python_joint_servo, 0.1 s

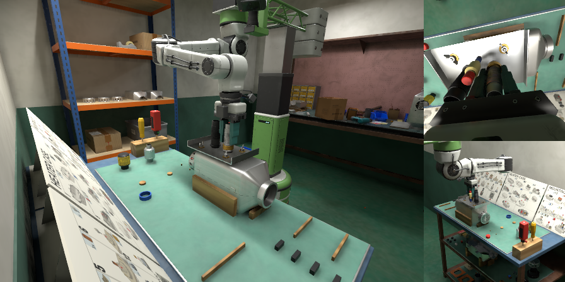R joints 9 84 -101 99 -98 80 -89, 665 302 210, 0 0 -100, 0 100 0, 32. Torso joints 502. Base. Camera 1141 735 407, -65 -70 -30, -74 67 2
arm.servo_j([0.157, 1.467, -1.768, 1.729, -1.708, 1.391, -1.552])
arm.gripper.move(0.032)
torso.move(0.502)
base.move(0.000, 0.000, 0.000)

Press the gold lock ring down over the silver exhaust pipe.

arm.servo_j([0.158, 1.464, -1.771, 1.726, -1.710, 1.387, -1.555])
